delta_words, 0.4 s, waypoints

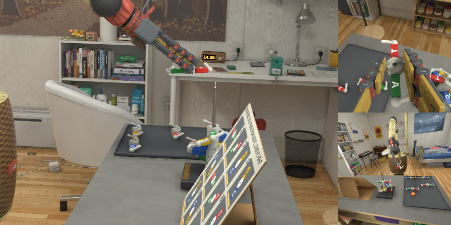R 55 231 1542, 78 58 25, 30 0 -95, 31. Camera 527, 1 24 97, 100 -3 0

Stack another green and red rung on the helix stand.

R right 16 up 51 near 104 tipnear 1 cw 28 close 31
